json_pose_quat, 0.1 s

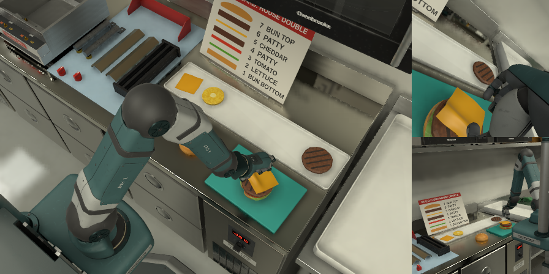R 492 -189 101, 6 -3 -100, 90 -43 7, 28, tips 16 18 107, 16 77 107, 6 44 74. Base. Camera -46 -446 1207, 42 35 -84, 61 -79 -3
{"arm": {"position": [0.492, -0.189, 0.101], "rotation": [0.030, 0.845, 0.534, 0.019], "gripper": 0.028, "thumb": [0.016, 0.018, 0.107], "index": [0.016, 0.077, 0.107], "middle": [0.006, 0.044, 0.074]}, "base": [0.000, 0.000, 0.000]}

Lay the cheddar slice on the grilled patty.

{"arm": {"position": [0.495, -0.190, 0.127], "rotation": [0.023, 0.845, 0.534, 0.013], "middle": [0.006, 0.044, 0.075]}}
